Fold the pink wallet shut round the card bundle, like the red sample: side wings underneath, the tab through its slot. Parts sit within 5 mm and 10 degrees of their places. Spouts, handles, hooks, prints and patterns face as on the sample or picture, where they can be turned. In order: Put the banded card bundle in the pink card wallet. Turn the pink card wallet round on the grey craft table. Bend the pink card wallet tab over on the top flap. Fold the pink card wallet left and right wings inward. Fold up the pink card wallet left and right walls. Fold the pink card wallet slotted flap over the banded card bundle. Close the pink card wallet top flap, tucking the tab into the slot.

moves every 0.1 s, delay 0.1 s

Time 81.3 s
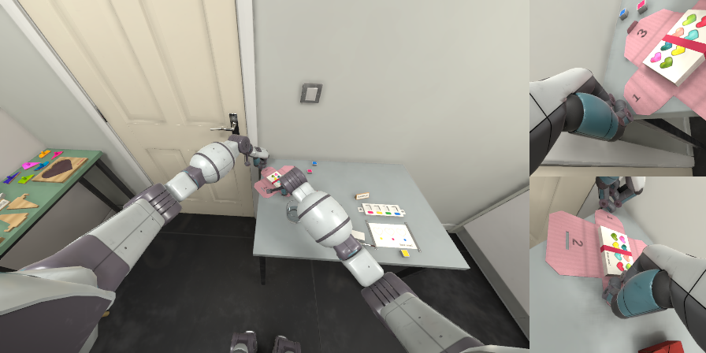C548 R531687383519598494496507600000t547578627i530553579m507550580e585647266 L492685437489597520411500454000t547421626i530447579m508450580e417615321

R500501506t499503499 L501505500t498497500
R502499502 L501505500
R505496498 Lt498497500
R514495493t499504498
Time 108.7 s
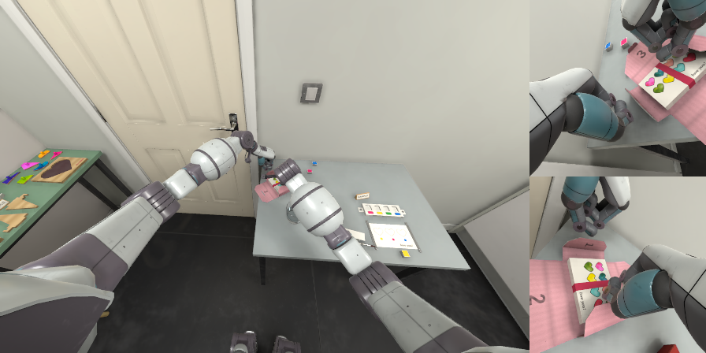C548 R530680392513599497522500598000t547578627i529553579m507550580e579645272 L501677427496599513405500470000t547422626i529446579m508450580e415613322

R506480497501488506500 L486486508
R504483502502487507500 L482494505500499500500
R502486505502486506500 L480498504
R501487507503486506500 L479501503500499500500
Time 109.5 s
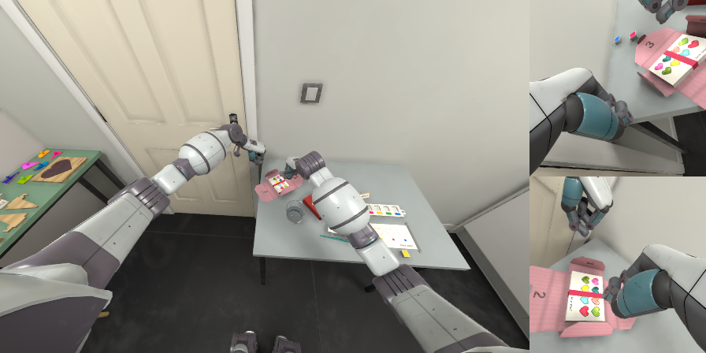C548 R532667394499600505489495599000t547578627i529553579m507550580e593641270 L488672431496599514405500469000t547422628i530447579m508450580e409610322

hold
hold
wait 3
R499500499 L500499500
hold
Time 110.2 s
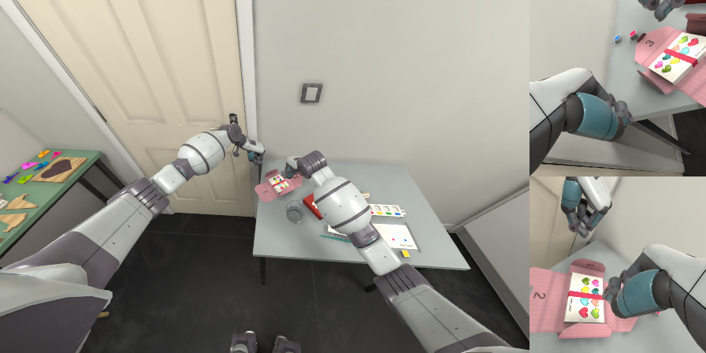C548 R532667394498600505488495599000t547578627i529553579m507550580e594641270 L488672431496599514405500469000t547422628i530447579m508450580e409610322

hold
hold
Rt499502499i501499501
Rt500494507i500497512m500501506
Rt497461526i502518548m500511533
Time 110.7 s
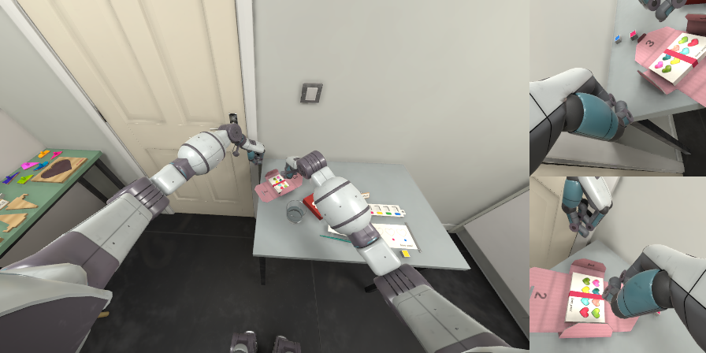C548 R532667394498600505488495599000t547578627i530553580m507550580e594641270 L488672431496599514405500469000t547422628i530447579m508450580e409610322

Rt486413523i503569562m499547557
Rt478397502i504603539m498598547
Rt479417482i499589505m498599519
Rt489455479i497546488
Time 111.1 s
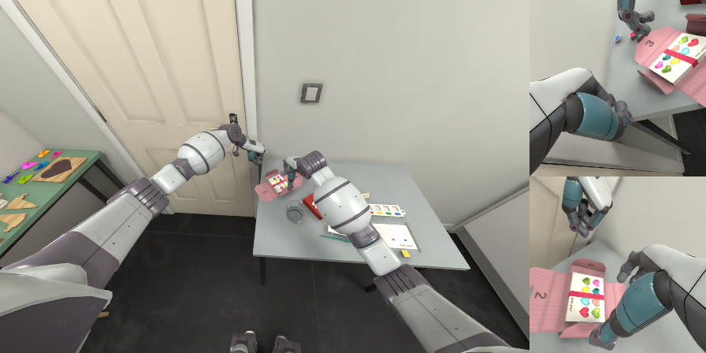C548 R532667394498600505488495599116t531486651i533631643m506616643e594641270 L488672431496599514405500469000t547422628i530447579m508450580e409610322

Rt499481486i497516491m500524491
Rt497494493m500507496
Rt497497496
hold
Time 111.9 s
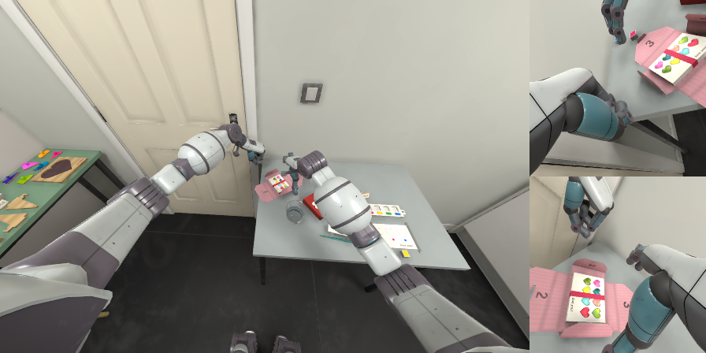C548 R532667394498600505486494599119t521459632i530657634m505657635e594641270 L488672431496599514405500469000t547422628i530447579m508450580e409610322

R500499497503488504500t500511509i500489509m500489509 L507503492500501500500
R500499497504485505500t500511507i500489509m500489509 L508504490500502500500
R500498497505483505500i500489508m500489508 L510506489500502500500
R500498497505483506500t500504503i500489508m500489508 L509507489500502500500
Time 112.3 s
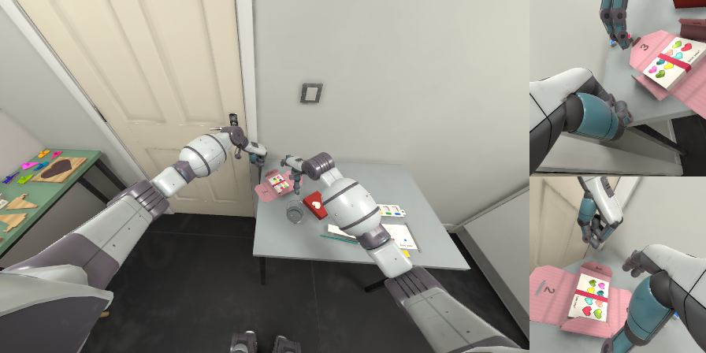C548 R531667393492599509469489595119t521472643i530643645m505643646e600639268 L491674428496599514404500471000t547422628i530447579m508450580e408611321

R500499497506485506500t500502502i500488507m500489507 L509508490
R499499498506489507500t500502501i500494503m500495503 L508508491500501500500
R500501498506492507500t500504502i500494503m500495502 L507510492500501500500
R500506499507495508500t500507504 L504513494
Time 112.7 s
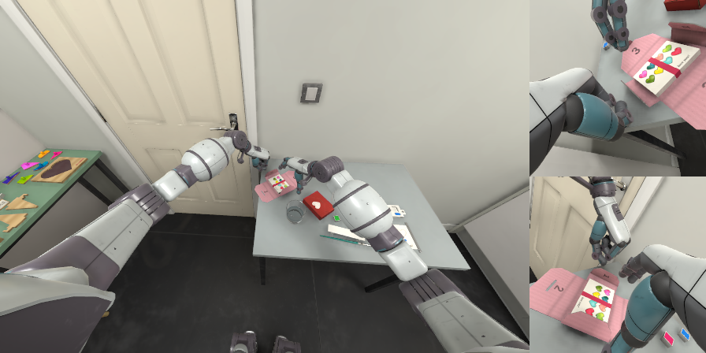C548 R530666392482597515454478586119t521477646i530632652m506633654e607637265 L494677424496599514404500472000t547422628i530447579m508450580e408613319

R500513501509498507500t500509505 L502516496
R499518502510500507500t500502501i500498501m500498501 L501518497
R498517503510501505500t500504501i500495502m500497501 L502515497
R498514504507500503500t500502501i500499500m501500500 L501509497
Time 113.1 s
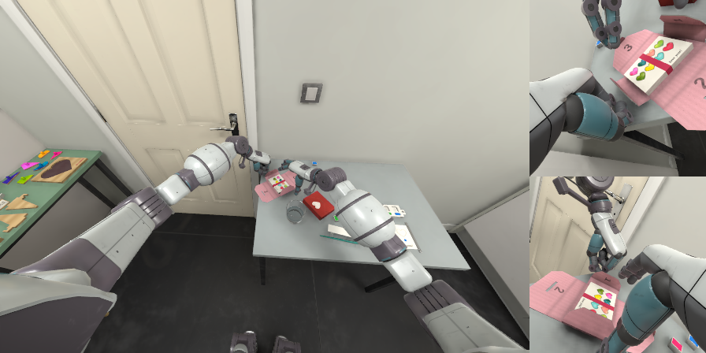C548 R530671393473593526454464581119t521483650i530629654m506630655e609639259 L495683422496599514404500473000t547422628i530447579m508450580e410616318

R497510504504500502500t500501501m500500499 L502504496
R497505504t500504501i500499500m500499500 L502500497
R497504504t501501501i500502500m500501500 L503500495
R497502504t500501501m500501500 L504498494
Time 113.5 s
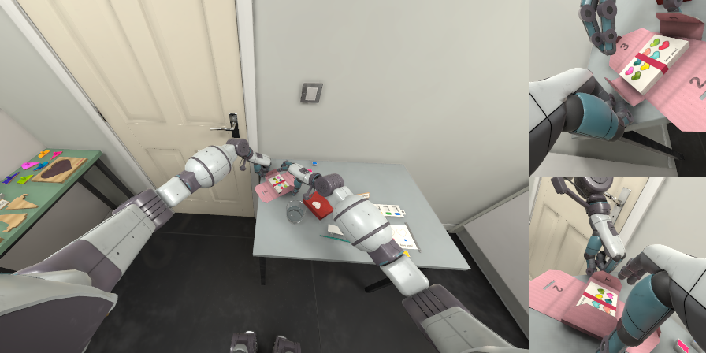C548 R529674395471591530455459579119t521487652i530627654m506628655e607640257 L496685421496599514404500473000t547422628i530447579m508450580e410617317

R498500505 L505496492t499497498
R497499505 L505495492t499498498
R498500505 L504495492t499497498
R497501503 L504497492
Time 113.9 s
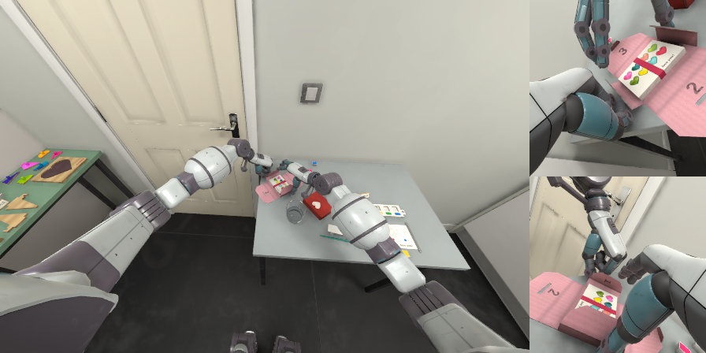C548 R528674397471591530455459579119t521486652i530629654m506630654e606640259 L498683418496599514404500473000t547422628i530447579m508450580e409617316

R498501502t501501500 L505498492t499496497e495498499
L505499492e496498500
Rt501502501 L504498494e498499500
R499500501t501503501 L503499495t498495497
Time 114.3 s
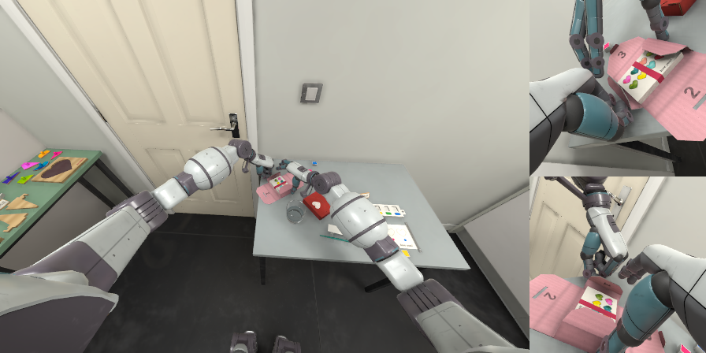C548 R528674398471591530455459579119t521485651i530629654m506630654e605640260 L500682415496599514404500473000t547422627i530447579m508450580e407617315

R499500501 Lt498495497
Rt501504501 L501500499
Rt502504501 Lt498495496
Rt502505502
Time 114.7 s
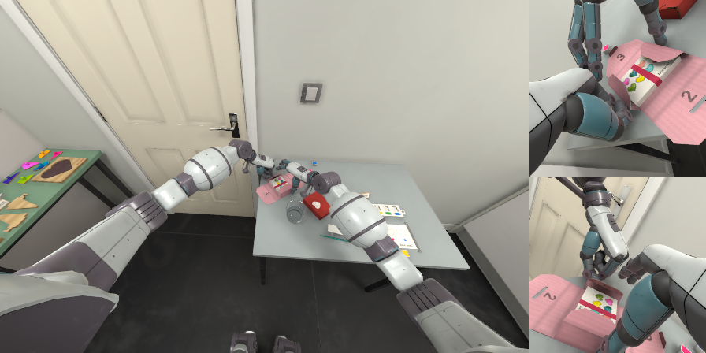C548 R527675398471591530455459579119t521485651i530629654m506630654e605640260 L500682414497599514404500473000t547421627i530447579m508450580e406617315

Rt502505502 Lt498494496
hold
hold
hold
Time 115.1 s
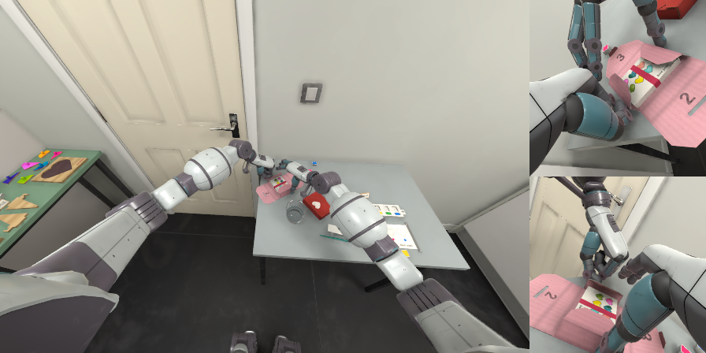C548 R527675398471591530455459579119t522487652i530629654m506630654e605640260 L500682414497599514404500473000t547421626i530447579m508450580e406618315

Li500500501
hold
hold
Rt500502500 L502501497
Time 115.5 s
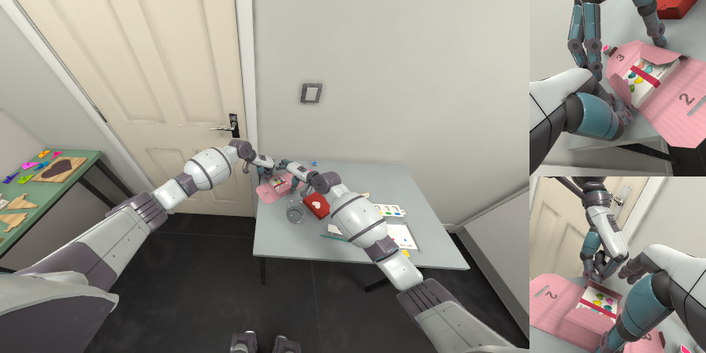C548 R527675398471591530455459579119t522488652i530629654m506630654e605640260 L500682414497599514404500473000t547420626i530446579m508450580e406618315

L504501495
L505501493
L504500495
Rt501503501 L503499496
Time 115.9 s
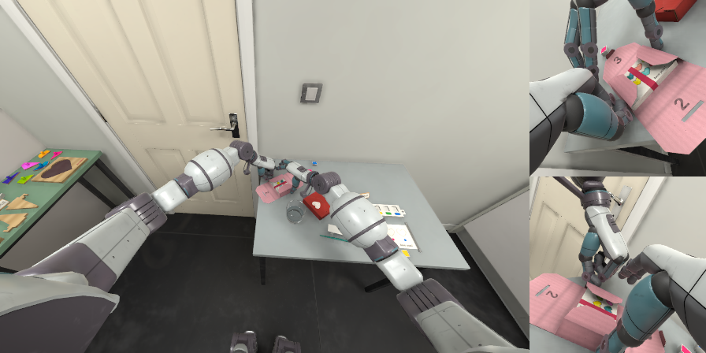C548 R527675398471591530455459579119t521487652i530629654m506630654e605640260 L501682412496599514404500473000t547420626i530446579m508450580e406618314

Rt501504501 L502499497
Rt501505501
Rt501505501
Rt501506501 Li499500500
Rt501506502
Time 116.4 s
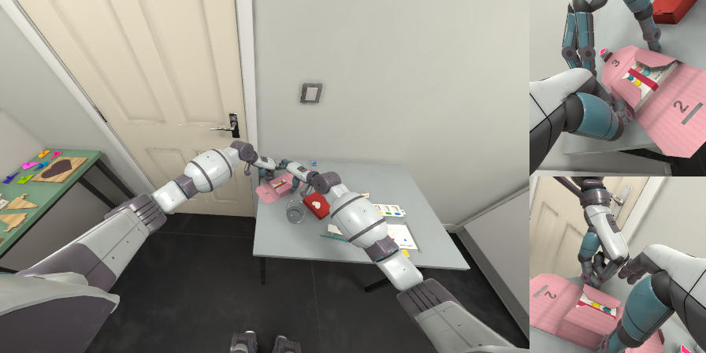C548 R527675398471591530455459579119t522488652i530629654m506630654e605640260 L502682411496599514404500473000t546420626i530446579m508450580e406618314

hold
hold
Rt502505501 L500501500i499500500
R499500502498498499500t502504500 L499503500500498500500i501500500
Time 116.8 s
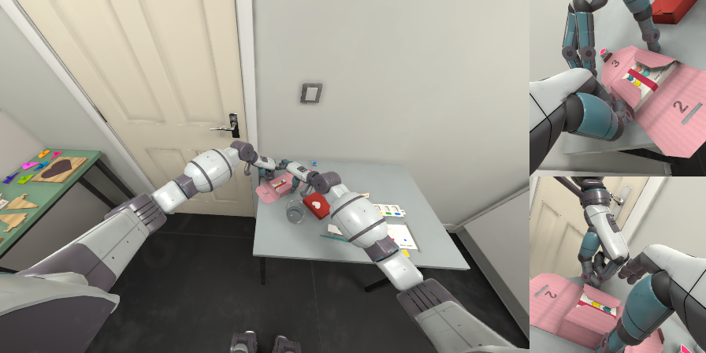C548 R527675398471591530455459579119t521490653i530629654m506630654e605640260 L502682411496599514404500473000t546420626i529446579m508450580e406618314

R499501503496496498500 L497506501500496500500t500495497i501500500
R499501504493496496500t502505501 L497509502t500495497
R499504504490498494500t501503501 L497510503
R498505505489500493500t501502501 L498508502i499500500
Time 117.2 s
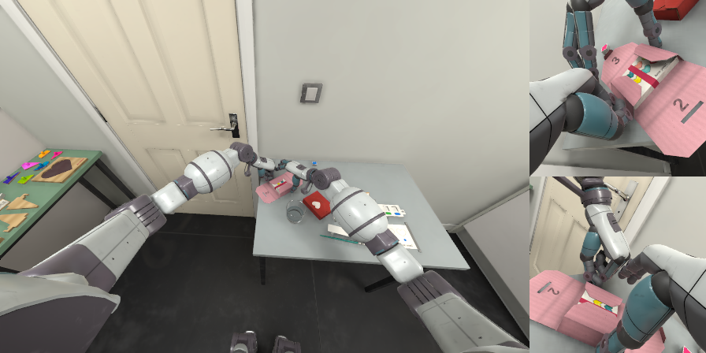C548 R527675399473594523450466580118t522491652i530629654m506630654e606638264 L501684412496599513405501469000t547419625i530445579m508450580e406619313

R497507504488500492500t501503501 L499504501500500501500t499497498
R497508504487500492500t501504501
R498508504487500492500 Li501500500
R498508504489500493500 Li501500500
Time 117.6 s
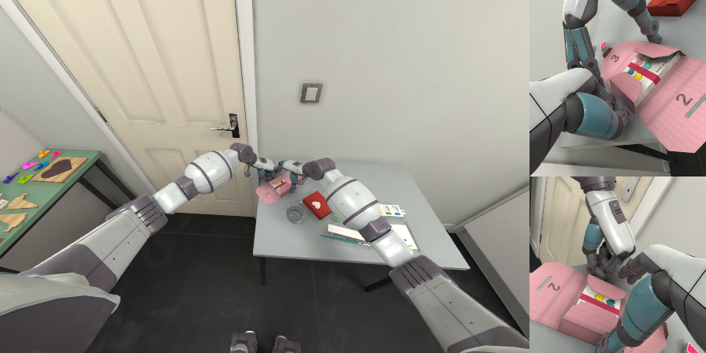C548 R527679399483598506447486584117t523492653i530629654m506630654e603635273 L501685412496599513405500469000t546419625i529444579m508450580e406619313

R499506503492500494500t499504502m500498500 L500501501
R500504501495500496500t499502501i500497501m500496500 L497497505t499498499
Rt498501500m500496500 L494491508
R501502499t499498499i500497501 L487483503t499500500
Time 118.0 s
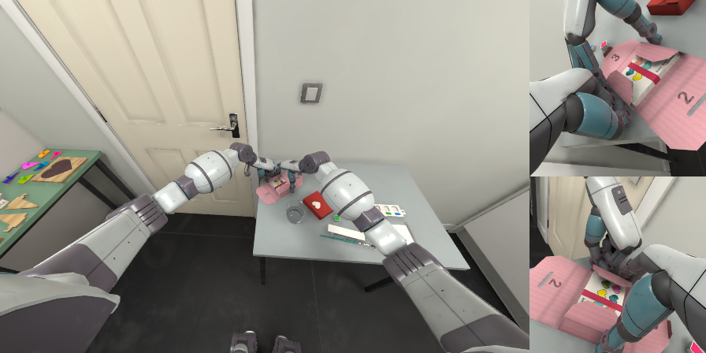C548 R527681400490599496447498584113t522494654i530628654m506627654e600632281 L500685413496599513405500469000t547419626i530443579m508450580e407619313

Rt499497499i500499500 L481479493500499500500t500502500
R501501498501500501500i500499500 L481484486500496500500t501502500
Rt499498500m500498500 L487492484499493500500
R499501500 L491498484499489500500
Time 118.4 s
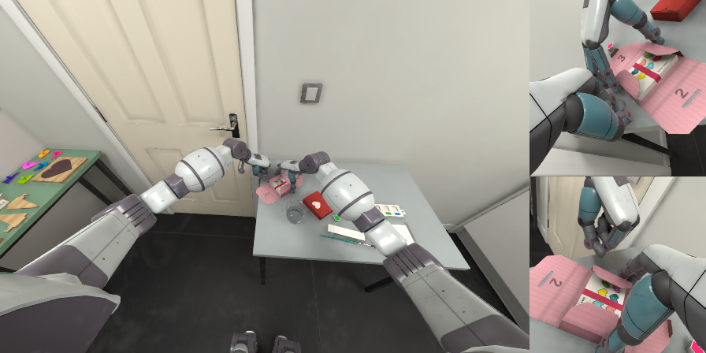C548 R527681399490599496447498584115t521490653i530626655m506626654e600632280 L494678410495599513406500466000t547421626i530444579m508450580e399617312

R497500503 L491499485499485501500
R493500505m500498501 L490499483499484501500i500501500
R490500506t500502501m500499501 L489500480499484501500t499500500
R488500507 L488500478499483502500
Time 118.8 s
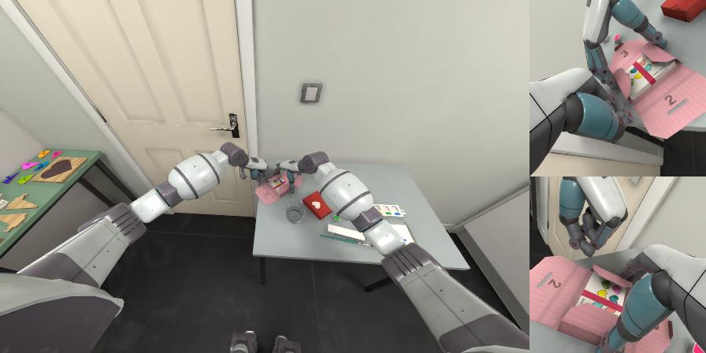C548 R525681400489599496447497584116t521488653i530625655m506625654e599632281 L489677403492599510414499448000t548422626i530444579m508450580e393619305

R489500507t500503501 L488501476499482502500t499499500i500501500
R491501506t500503501i500498501 L488500476499481502500
R495501504t500506502i500495501m500497500 L489500475499481502500i500501500
Rt500507502i500494501m500496500 L490499475499481503500t499498500i501502500
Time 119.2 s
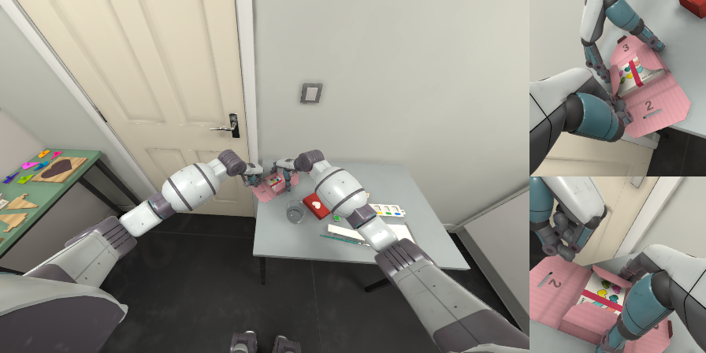C548 R521681403489599496447497584114t521490653i530625655m506625655e596632284 L484677394488599507430496428000t547422626i530445579m508450580e388623297

R499501500t500507502i500495501 L490499476500481503500e495510483
Rm500497500 L490499478501482503500
Rt500502501i500499500m500499500 L491501478500483503500i500501501
Rt500501500 L491505479500484503500
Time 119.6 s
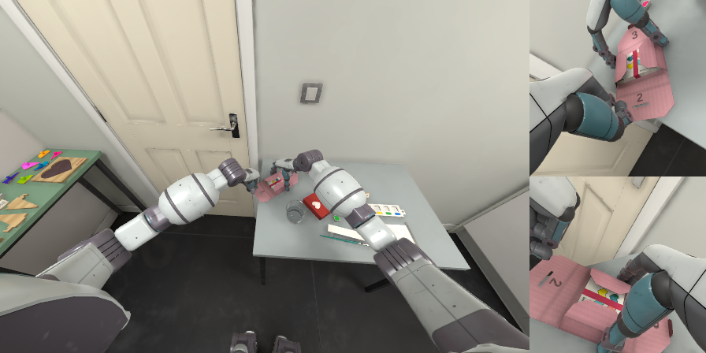C548 R521681403489599496447497584108t521494654i530621656m506623655e595632284 L480677384484599503451495413000t547422628i530446579m508450580e385627289

Rt500499500i500501500m499500500 L492509480500484503500
Ri500501500m500501500 L494513482500487503500i500501500
Rt500499500 L496512487500490503500t499498498
Rm500499500 L499509493
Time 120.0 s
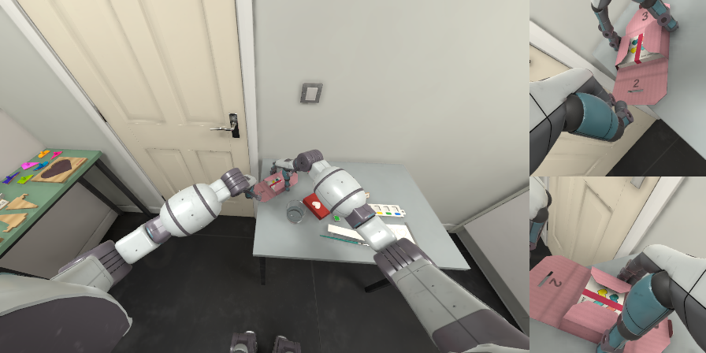C548 R521681403489599497447497584111t521491653i530622655m506624655e595632284 L477680377481598500470494405000t547422628i530447579m508450580e386632283

Rt500501500m500498500 L500504498500498501500
Rt500502501i500499500 L500501500
hold
Rt500501500m500499500
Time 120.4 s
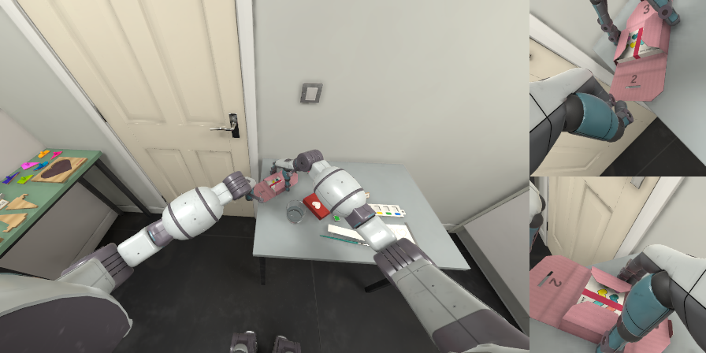C548 R521681403489599497447497584112t521491653i530622655m506624655e595632284 L477682375480598499473494404000t547422627i530447579m508450580e387634281

Ri500500499 L500502500
L501505500
Ri500501500 L502508501
L504509502
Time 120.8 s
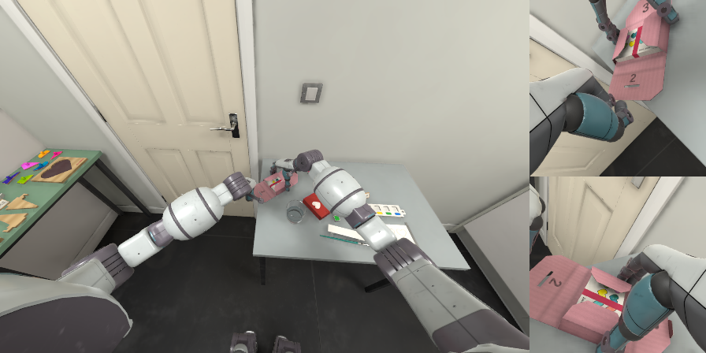C548 R521681403490599496447497584112t521491653i530622654m506624654e595632284 L477683375480598499473493404000t547422627i530447579m508450580e388634281

Rt500504501i500498501 L505507502
Rt499503501 L505504503
Ri500498500 L504499503
Rt500501500 L503496502
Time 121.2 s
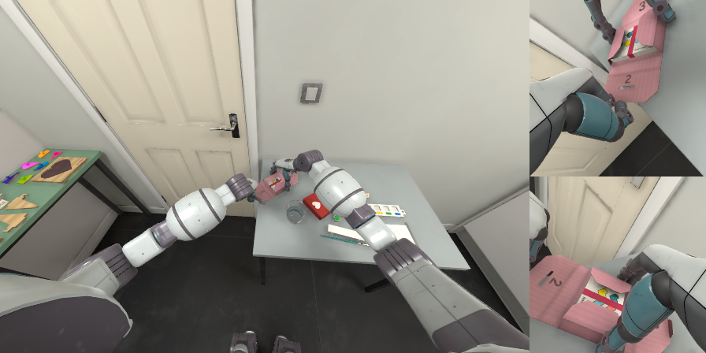C548 R521681403489599497447497584111t521491653i530622655m506624654e595632284 L478685376480598499473493404000t547422627i530447579m508450580e390635281

R500500500i500500499 L502494500500499500500
L501493499500497500500
L501490500500496500500
L502488501t499497498
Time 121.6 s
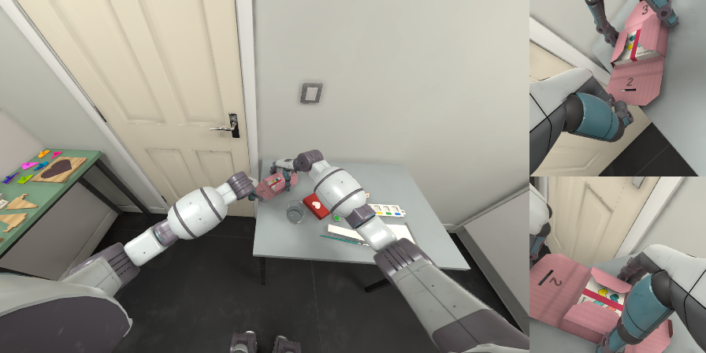C548 R521681403490599497447497584111t521491653i530622654m506624654e595632284 L479683376480598499475493403000t547422627i530447579m508450580e391635282

Rt500501500 L504485503
L506483504t499496498e504496511
L509481506500499500500e506496512
Ri500500501 L513481507501498498500t499495497e509498511
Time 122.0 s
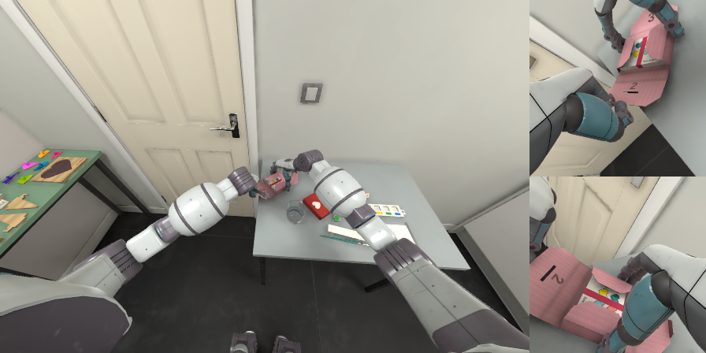C548 R521681403490599497447497585112t520491653i530622654m505624654e595632284 L481677378480598498477493403000t547423628i530447579m508450580e392635284

Rt501501501 L516483508501497494500
L518486507502495490500t498494496
L518490507502492487500
L518496506502491485500t498494495
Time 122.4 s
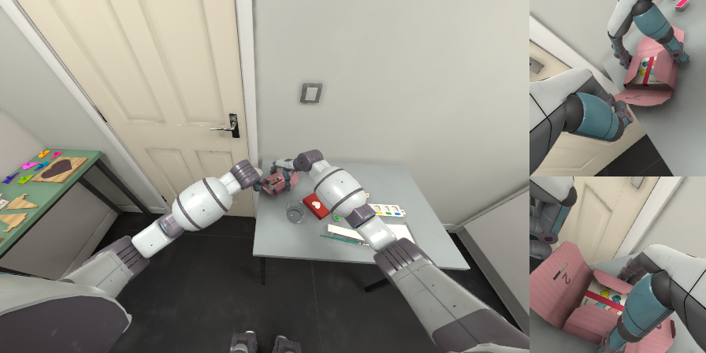C548 R521681403489599497447497584112t520490653i530622655m505624654e595632284 L487670381489599499482497402000t547422628i530447579m508450580e395635287

L518500505502490483500
L518504504502490483500t499494496
L518505503501490482500
L517507503500490482500t498494496
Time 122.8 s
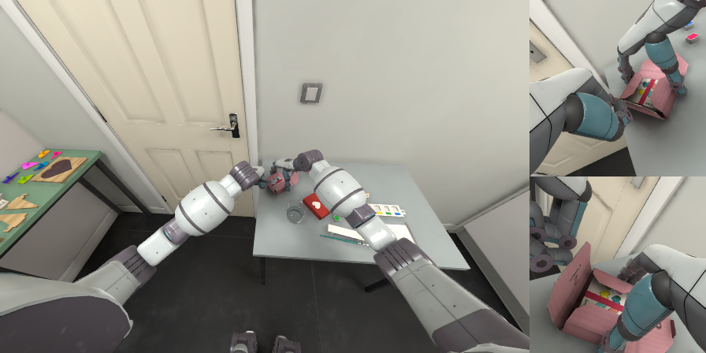C548 R521681403489599497446497584112t520490653i530622655m505624654e595632284 L496670382512599501495502400000t547421626i530447579m508450580e400640282

L517508503500490482500
L517510504500490482500t498494495i499501501
L516511502499490482500
L515511500498490482500e514513479
